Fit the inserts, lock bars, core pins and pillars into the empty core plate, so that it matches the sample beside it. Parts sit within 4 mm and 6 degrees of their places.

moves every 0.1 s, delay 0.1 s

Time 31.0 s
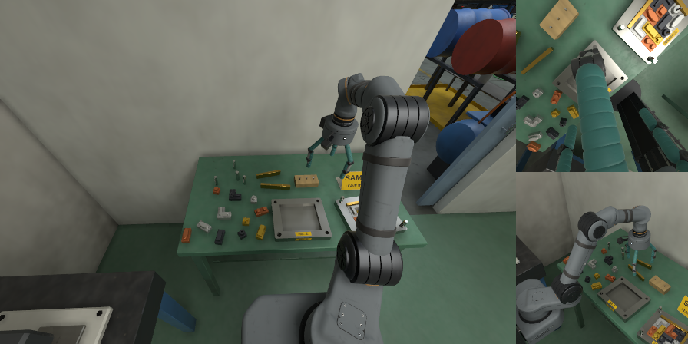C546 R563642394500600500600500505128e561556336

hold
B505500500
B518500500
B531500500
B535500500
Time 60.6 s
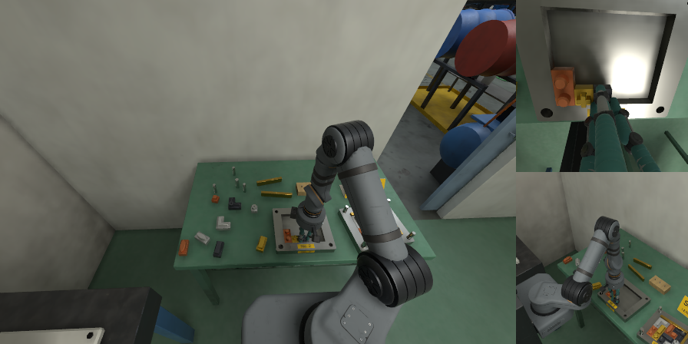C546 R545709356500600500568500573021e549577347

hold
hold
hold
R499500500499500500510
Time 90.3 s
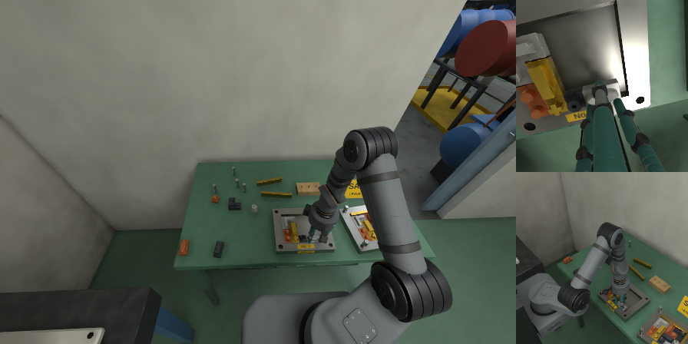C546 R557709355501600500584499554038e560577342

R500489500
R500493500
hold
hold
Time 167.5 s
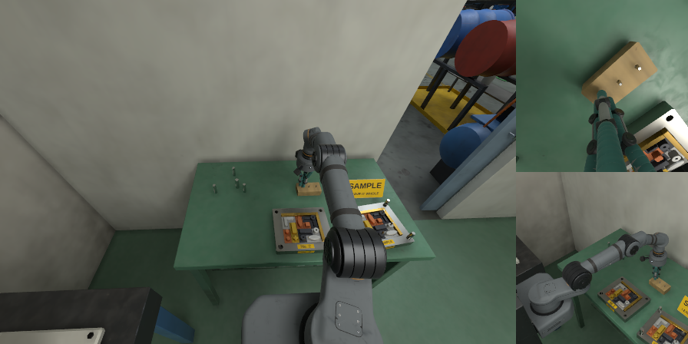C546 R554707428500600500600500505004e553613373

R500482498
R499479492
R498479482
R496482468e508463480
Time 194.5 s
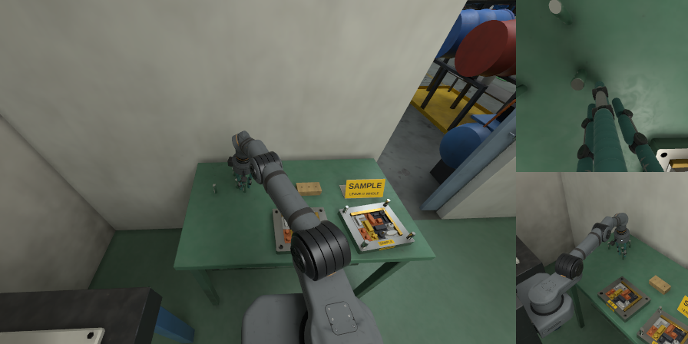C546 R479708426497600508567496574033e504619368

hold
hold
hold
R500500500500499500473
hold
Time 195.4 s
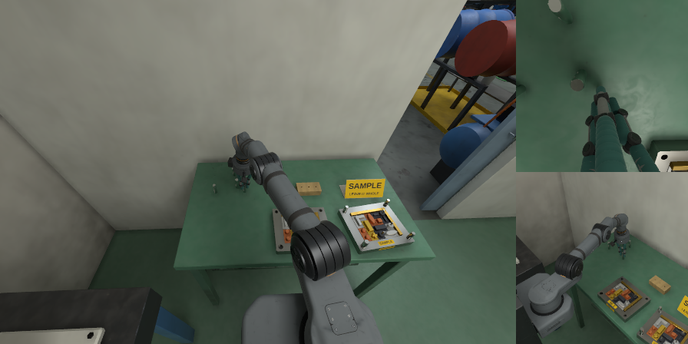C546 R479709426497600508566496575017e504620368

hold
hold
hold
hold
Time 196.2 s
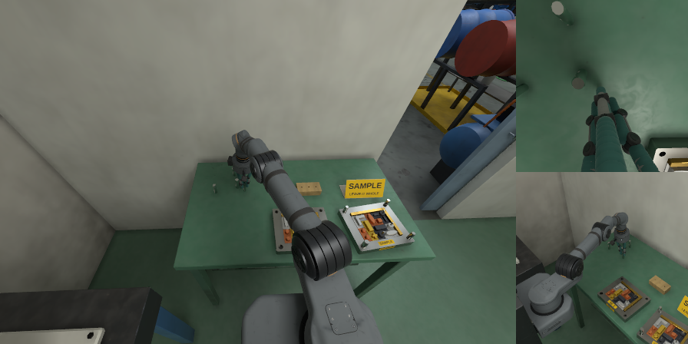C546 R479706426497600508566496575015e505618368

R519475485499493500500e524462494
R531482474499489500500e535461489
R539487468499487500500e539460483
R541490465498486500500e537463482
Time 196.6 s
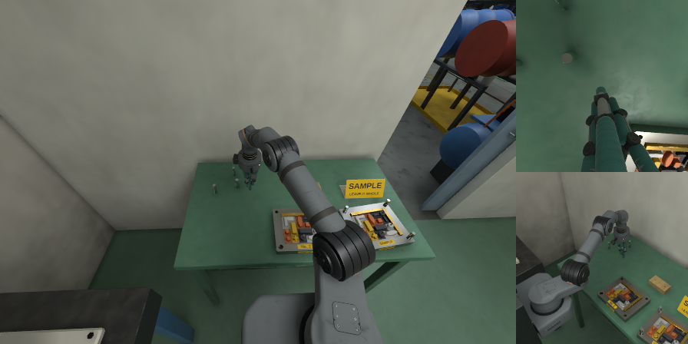C546 R489696419497600509557495582015e514602365

R541492465498485500500
R540493466498485500500
R542493466498485499500
R542493465498485499500
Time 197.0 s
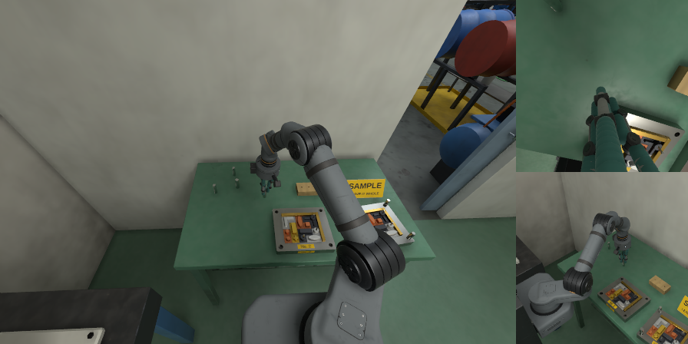C546 R507692404495600507537495593015e530586356

R541493465498485500500
R541493466498485500500
R542492466498485500500
R541492466499485500500
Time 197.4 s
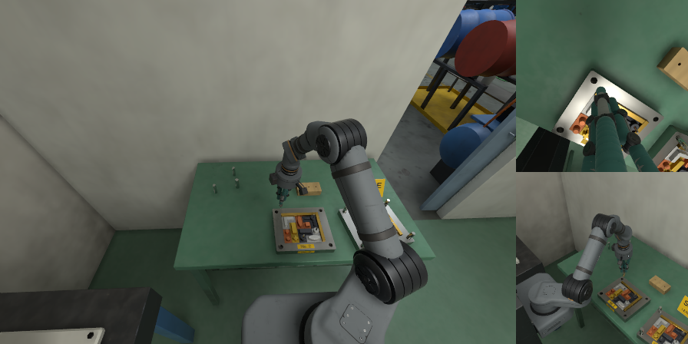C546 R525689389494600505514496599015e544576346

R541493466499485500500
R541493466499485499500
R541493467499485500500
R540492467499485500500
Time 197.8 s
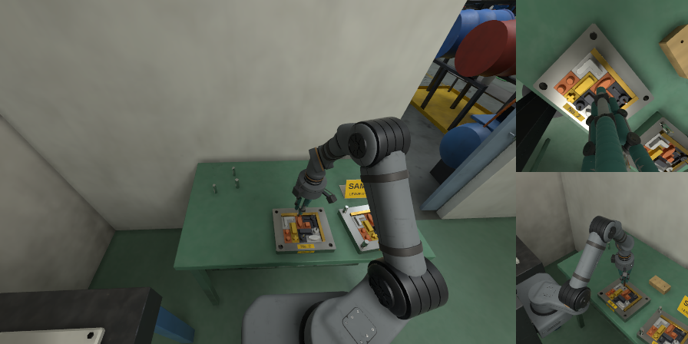C546 R544686374493600504491495599015e558568335

R541492466499485500500
R541493466499486500500
R541495466499486500500
R540497467499485500500
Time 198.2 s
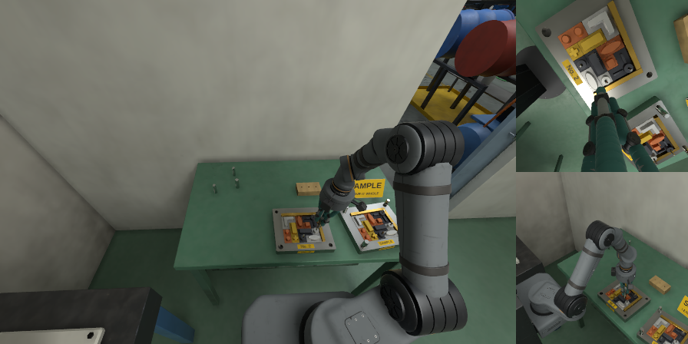C546 R562683359492600502469495595015e570562324

R531511475499488500500e520505489
R519529485499493500500e513517506
R508534494e506521514
R502528499
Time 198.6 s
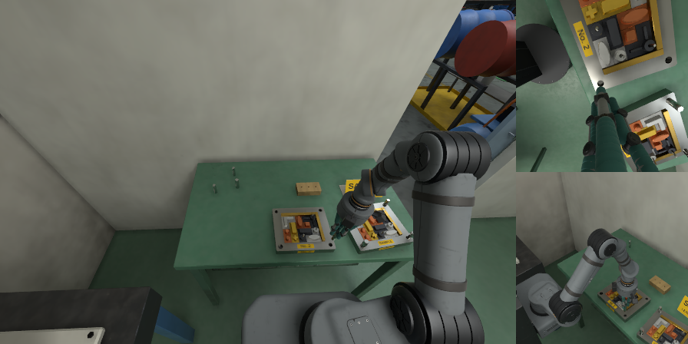C546 R574690350491600500455496589015e579564320

R500519500
R500512499501500500500
R501506499
hold
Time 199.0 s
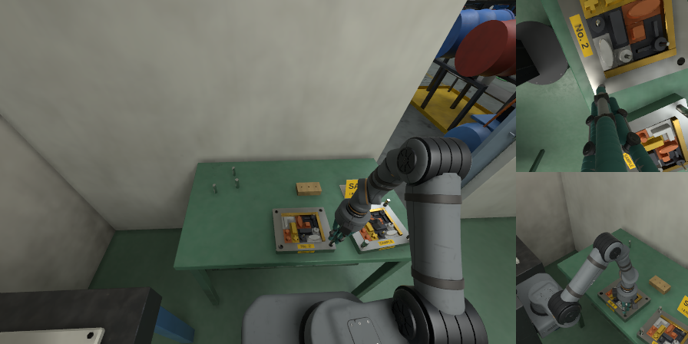C546 R574698349491600500455496589015e580571324

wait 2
R499500500
R499503500
R499505501
R500505501
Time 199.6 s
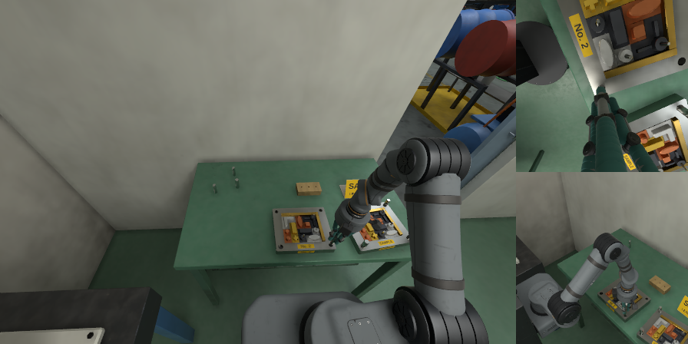C546 R574699349491600500455496589015e580572325

R500504500
R500504500
R500505500
R500506500
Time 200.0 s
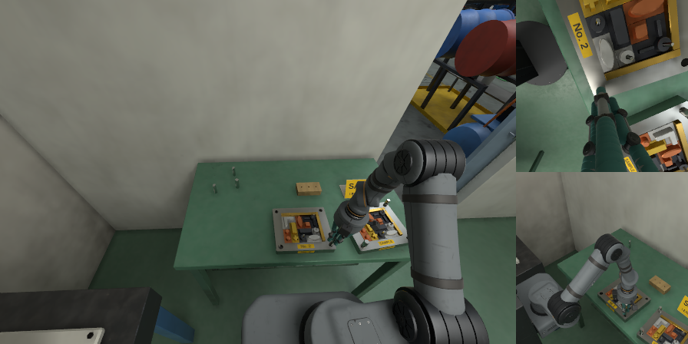C546 R574701349491600500455496589015e580573326

R500505500
R500505500
R500505500
R500505500
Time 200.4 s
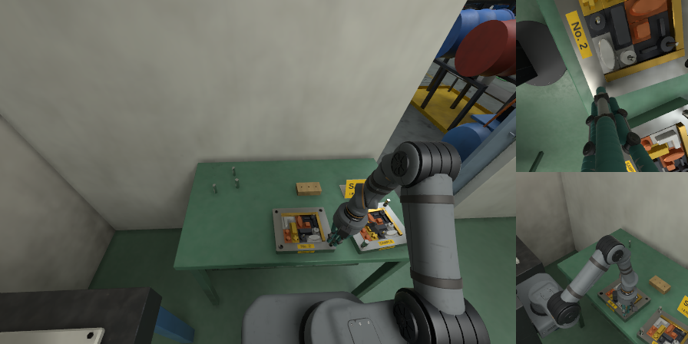C546 R574704349491600500455496589015e580575327

R500504500
hold
hold
R500499500500500500510
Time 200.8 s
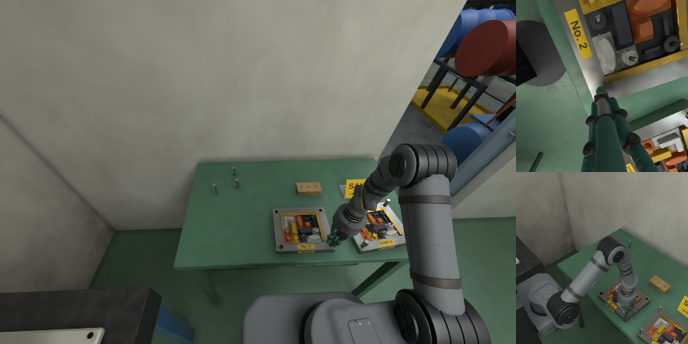C546 R574706349491600500455496589015e580577327

hold
hold
hold
hold
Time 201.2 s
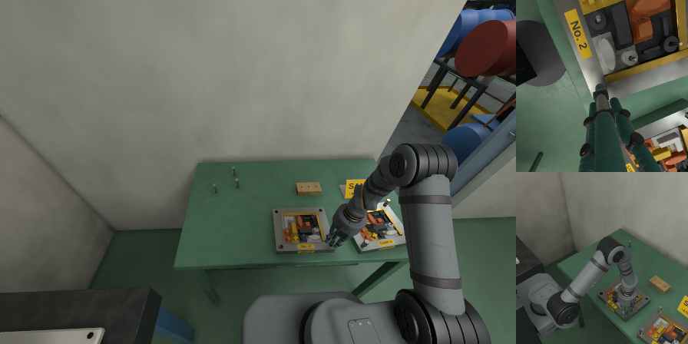C546 R574705349491600500455496589025e580577327

R500496500
R500490500
R500484500
R500481500
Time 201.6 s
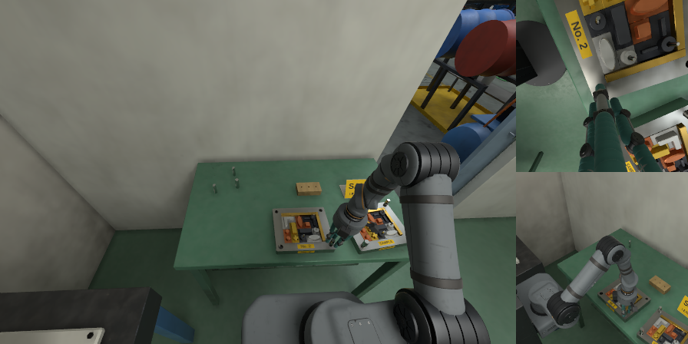C546 R574703349491600500455496589025e580575326

R500486500
R500495500
R500499500
hold
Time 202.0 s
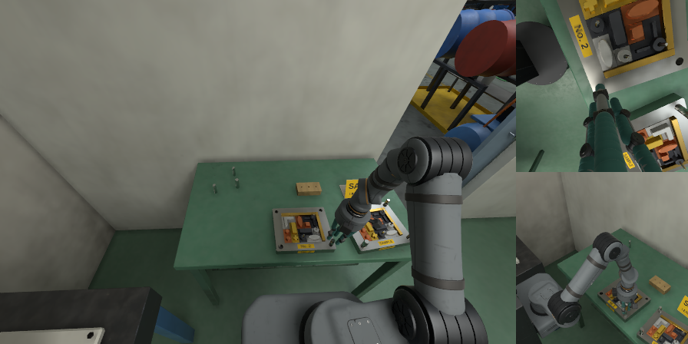C546 R574697350491600500455496589026e580570324

R500500500500500500504
R498495501
R495489504501501500500
R486486514502504500500
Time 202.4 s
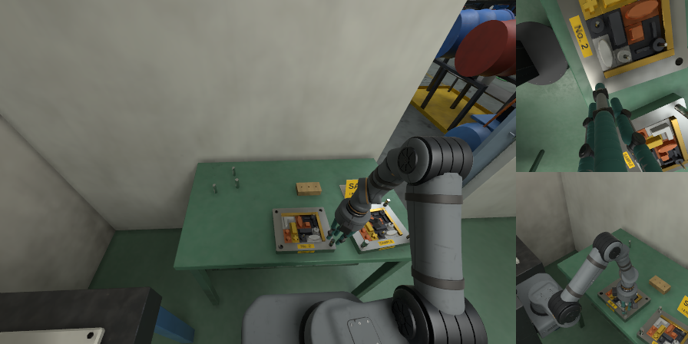C546 R574697350491600500455496589030e580570324

R475487525502508501500
R468492532503510502500
R464497536504511502500
R462499537504511502500
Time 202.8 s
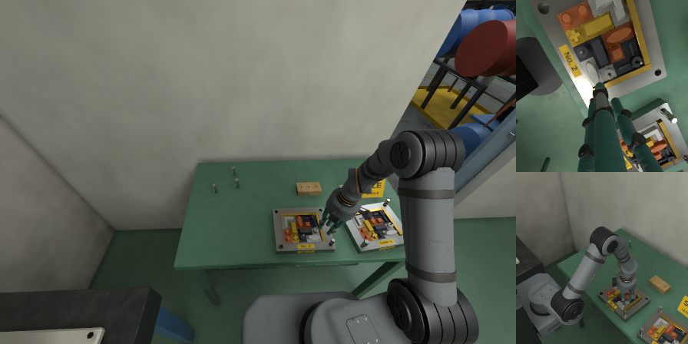C546 R564691359490599505465492593030e574567325

R462499537504511502500
R462500537505511503500
R462500538505511503500
R462500537505511503500
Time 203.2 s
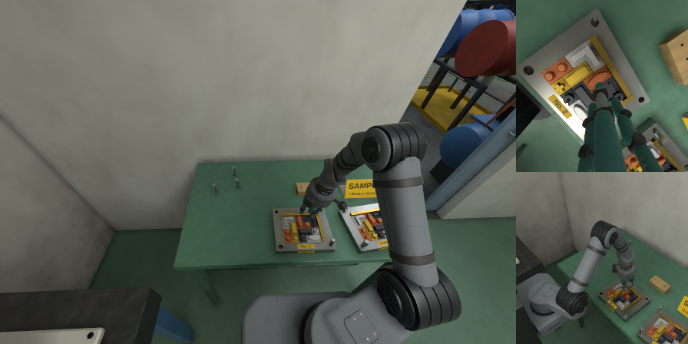C546 R547691375488599513482485597029e563569333

R463500537505511503500
R463499537504511504500
R462500537504511504500
R462500537505511504500
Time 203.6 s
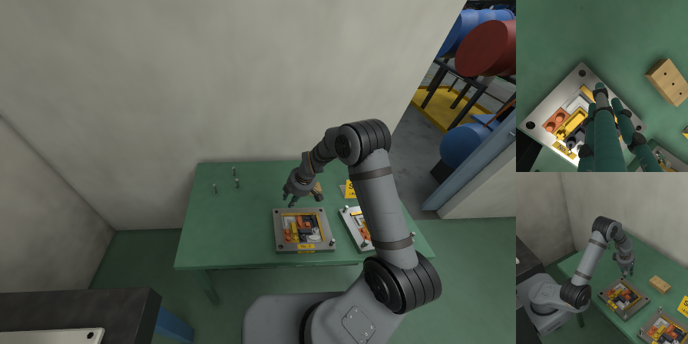C546 R530691392486597520499479598029e552573342

R462500537505511504500
R462499537505511504500
R462499538505511504500
R463500538505510505500
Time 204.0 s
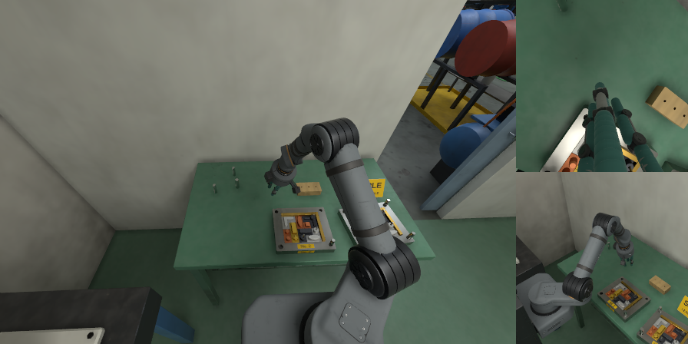C546 R513691408485595528517474595030e540578350

R463500537504510505500
R463500537504510505500
R462500538505511505500
R462500538505511505500
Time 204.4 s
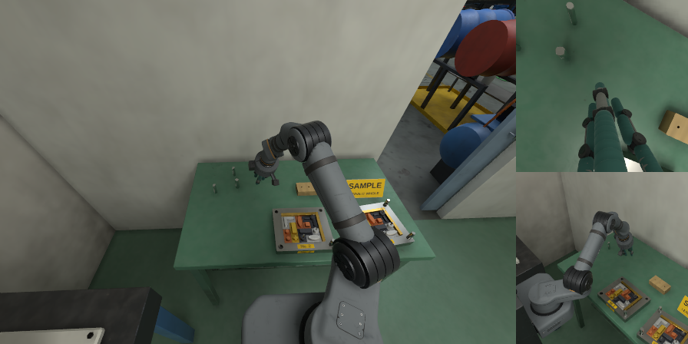C546 R496691424483592535534472590030e528585357

R463499537505510506500
R464499538505510506500
R464500538505510506500
R463503538504510506500
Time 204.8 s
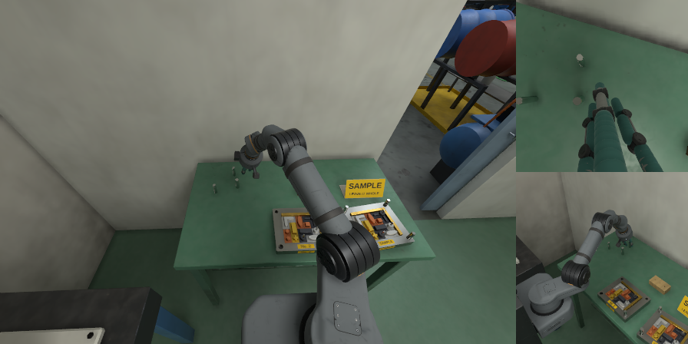C546 R479691441481588543551471581029e516595364

R465507537504509506500
R473512528504507505500
R484516517503504503500
R494513509503502501500
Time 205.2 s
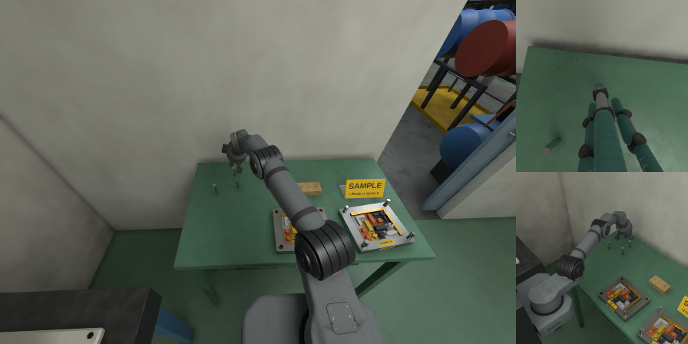C546 R464694454480585549563473573030e504614367

R499508505
hold
R500501501
hold
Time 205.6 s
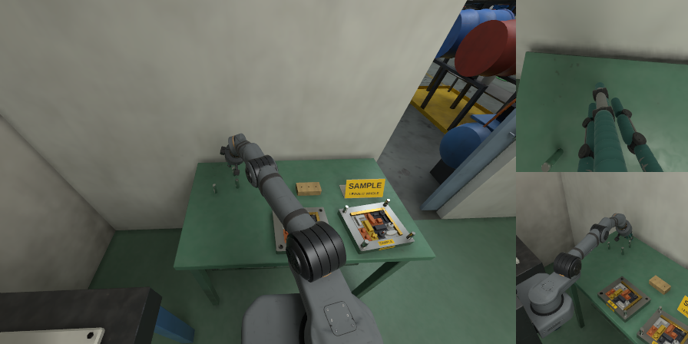C546 R462698457480584551565472571030e501622367

hold
R500509501
R500518501
R500519500e494520495
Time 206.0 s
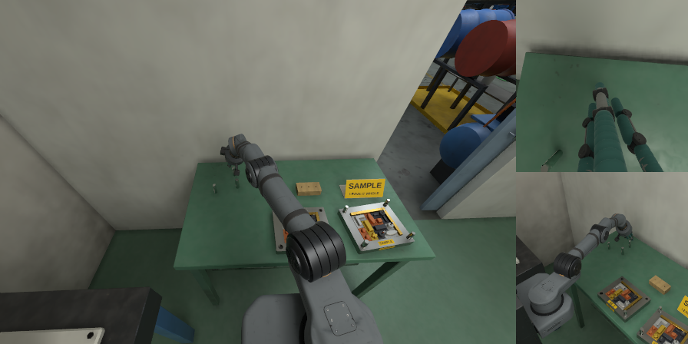C546 R462699457480583551565472571030e500624367

R500510499e495507499
Re497500500
hold
hold
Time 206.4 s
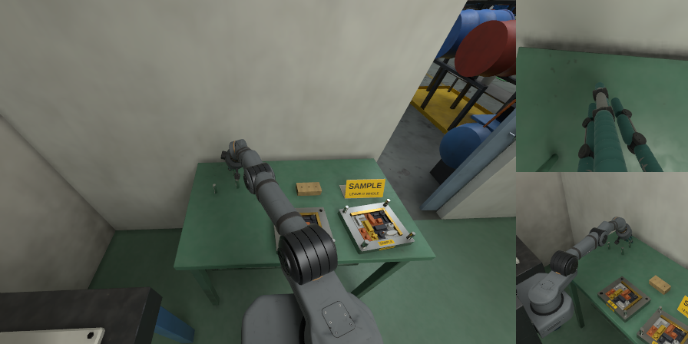C546 R462704457480583551565472571030e499629366

hold
R500496500
R500489500500500501500
R500480500
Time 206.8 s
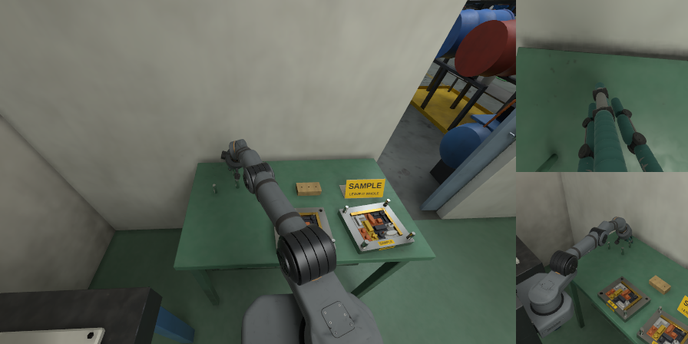C546 R462704457480583551565472571029e499627366

R501476499
R500484499
hold
hold
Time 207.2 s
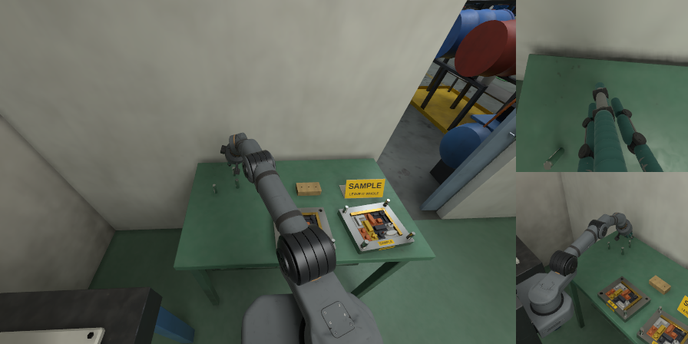C546 R462696457479583551565473571030e498616367

hold
R500505501502500500500
R500510501504500501500
R499515501
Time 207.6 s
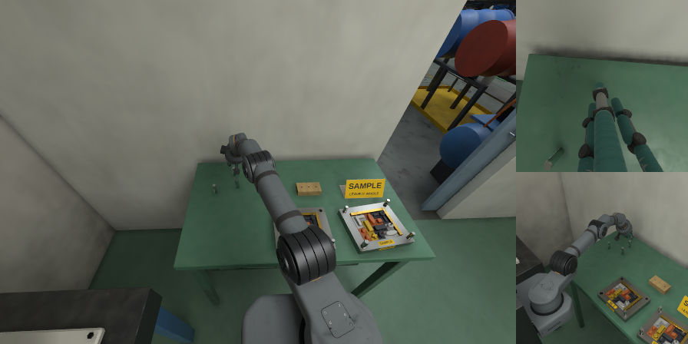C546 R462697457479583552565472571030e498616367

R500518501
R500518500
R500516500
R500510500
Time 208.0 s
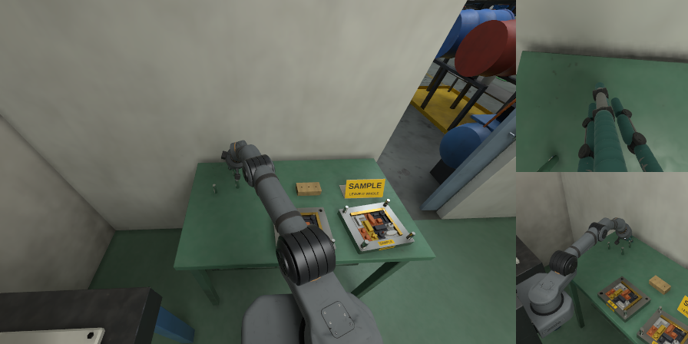C546 R462704457478581554565471570029e498622367

R500504500
hold
R500501500
hold
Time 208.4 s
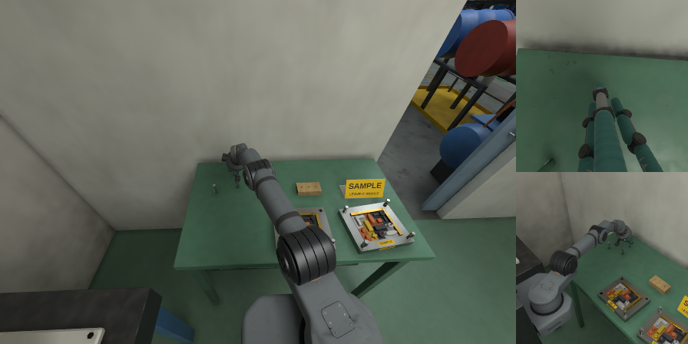C546 R462707457478581554565471570029e498625366

hold
R500500500500501500477
hold
hold
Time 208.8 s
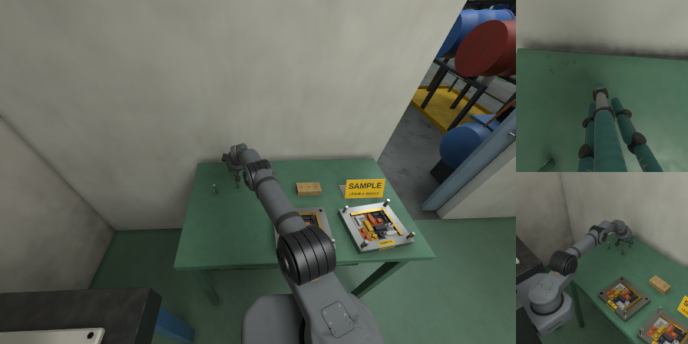C546 R462707457479581554566471570029e498625366

hold
hold
hold
hold
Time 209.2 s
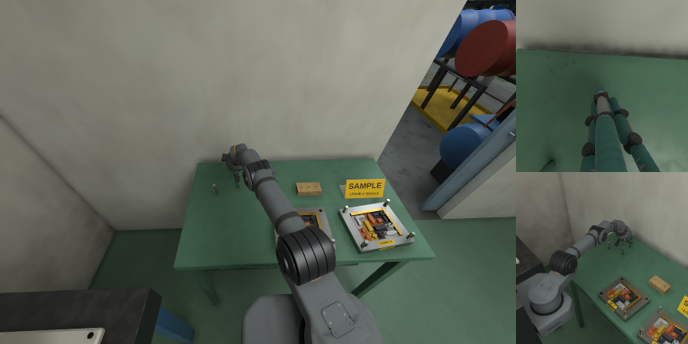C546 R462707457479581554566471569019e498625366

hold
hold
hold
R500494500
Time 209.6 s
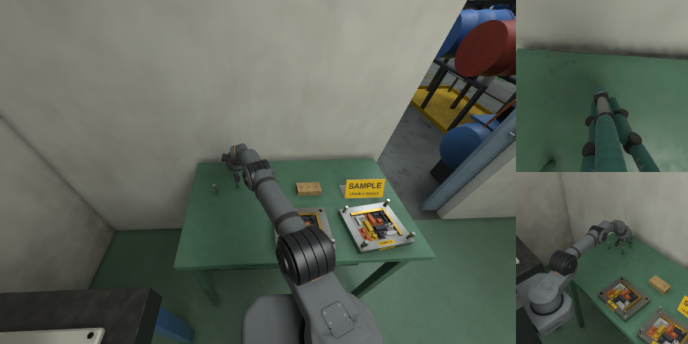C546 R462707457479581554566471569018e498625366

R501489499
R508482495498503500500
R518479490496507500500
R531481482493513501500
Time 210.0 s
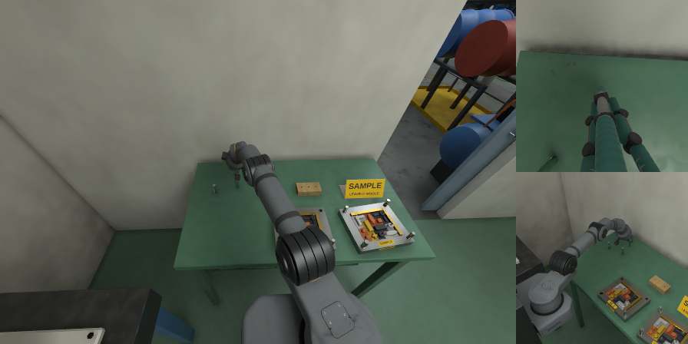C546 R463703456480582554567472568018e498618367

R541487474491519501500
R547492471491521500500
R547496471491522500500
R548497471492523499500
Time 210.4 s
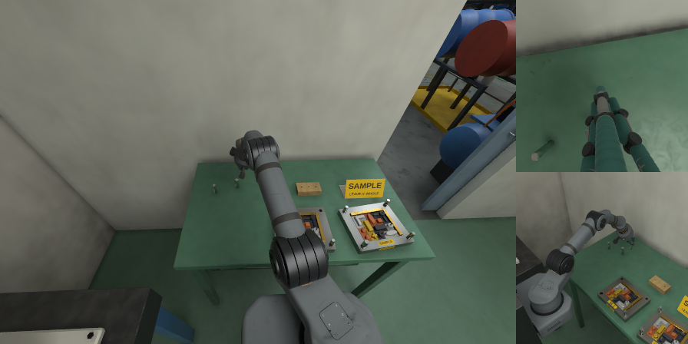C546 R480696447491587549583480553018e500599364

R548497471493523498500
R548496471494523498500
R548496471494523498500
R548496471495524497500e505494486
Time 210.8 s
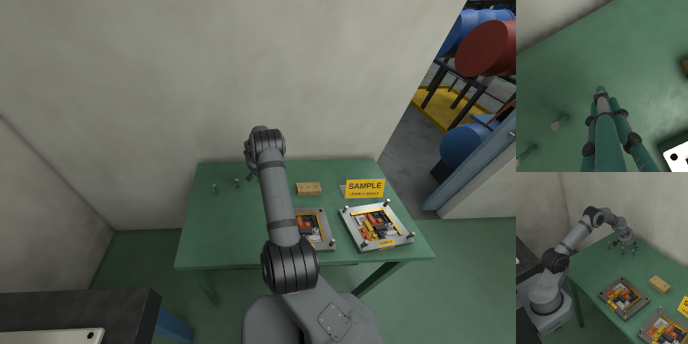C546 R501695435506591540596483524018e504590359

R548497472497524497500e506496487
R547496472498523496500
R548496472498523495500
R548496471499523495500
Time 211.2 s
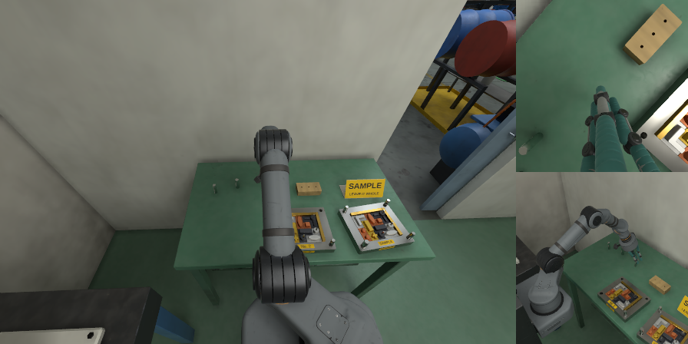C546 R522693423521593531598481490018e508587354

R548496471501524494500
R548495471502524494500
R548495472502523493500
R548495472503522493500
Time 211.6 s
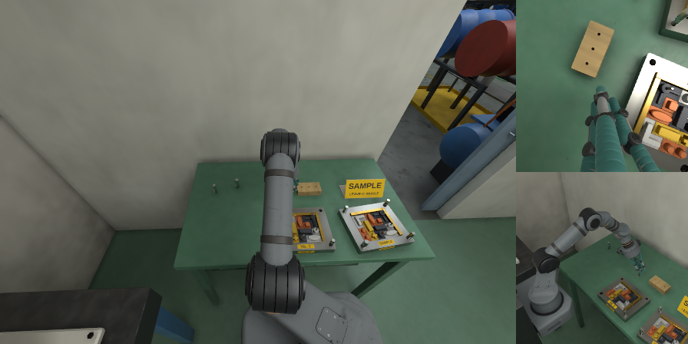C546 R543691410537590522587475457018e512586349

R548496472504522492500
R547499472505522492500
R543504475505520492500
R532511482504514494500
